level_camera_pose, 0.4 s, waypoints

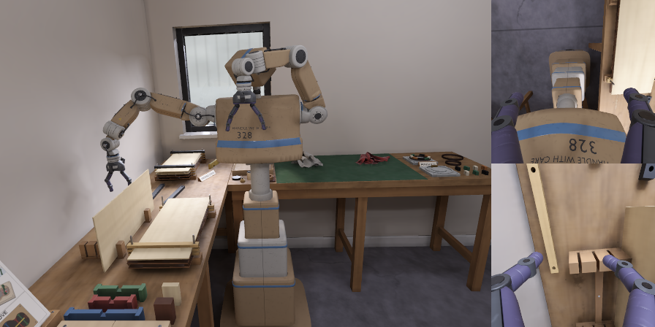R -651 538 1443, 3 100 2, 99 -3 -16, 78, tips 0 -48 146, 0 47 146. L -9 222 1250, 0 100 0, -100 0 5, 126, tips 0 75 146, 0 -74 147. Base. Camera 688, -1 29 96, 100 5 0
R337635611503600502599497484078t500500500i500500500 L498556563500600500400500505126t500500500i500500500 B500500500

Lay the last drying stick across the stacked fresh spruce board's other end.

R327655618500600500600500499079t500501500
